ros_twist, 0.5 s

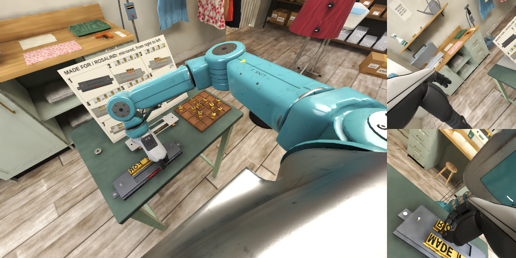R 382 -96 46, 15 0 -99, -99 -4 -15, 13, tips 15 32 124, 24 60 125, 6 60 125. L 504 352 420, 0 0 -100, -100 0 0, 96, tips 15 12 123, 21 -106 124, 4 -106 125. Base. Head -38 52. Camera 120 -46 518, 49 -38 -79, -61 -79 0

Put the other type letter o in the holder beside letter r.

right_twist: {linear: {x: -0.002, y: -0.005, z: -0.013}, angular: {x: -0.02, y: 0.11, z: 0.00}}
right_gripper: {position: 0.000}
right_thumb: {thumb_x: 0.000, thumb_y: 0.000, thumb_z: 0.000}
right_index: {index_x: 0.000, index_y: 0.000, index_z: 0.000}
right_middle: {middle_x: 0.000, middle_y: 0.000, middle_z: 0.000}
left_twist: {linear: {x: 0.000, y: 0.000, z: 0.000}, angular: {x: 0.00, y: 0.00, z: 0.00}}
left_gripper: {position: 0.096}
left_thumb: {thumb_x: 0.000, thumb_y: 0.000, thumb_z: 0.000}
left_index: {index_x: 0.000, index_y: 0.000, index_z: 0.000}
left_middle: {middle_x: 0.000, middle_y: 0.000, middle_z: 0.000}
cmd_vel: {linear: {x: 0.000, y: 0.000}, angular: {z: 0.000}}
head: {pan: 0.00, tilt: 0.00}
